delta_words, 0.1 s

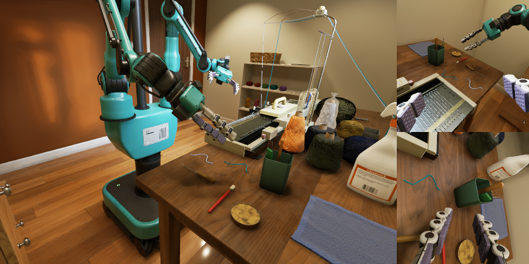R 80 202 496, 76 64 -2, 45 -56 -70, 36. L 119 124 887, -6 33 -94, -94 -35 -6, 116. Camera 1095, 2 36 93, 100 -4 0

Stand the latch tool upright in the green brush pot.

R left 29 down 14 away 19 tipnear 20 ccw 9 tipleft 3 open 3 L right 0 tipaway 0
